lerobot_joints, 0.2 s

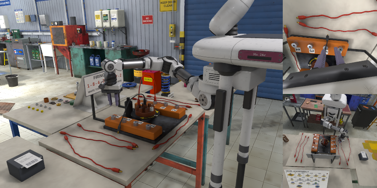R joints 21 108 -86 90 106 -98 132, 728 219 205, 1 -8 -100, 88 47 -3, 28. Torso joints 620. Base. Camera -256 992 662, 67 -68 -31, -72 -69 -4
{"j1.pos": 20.8, "j2.pos": 107.9, "j3.pos": -86.3, "j4.pos": 89.8, "j5.pos": 105.5, "j6.pos": -97.8, "j7.pos": 132.0, "grip.pos": 25, "t1.pos": 620.5, "forward.pos": 0.0, "left.pos": 0.0, "turn_left.pos": 0.0}

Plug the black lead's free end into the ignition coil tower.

{"j1.pos": 19.9, "j2.pos": 108.2, "j3.pos": -88.3, "j4.pos": 90.7, "j5.pos": 105.0, "j6.pos": -97.9, "j7.pos": 141.1, "grip.pos": 25, "t1.pos": 620.5, "forward.pos": 0.1, "left.pos": 0.0, "turn_left.pos": 0.0}
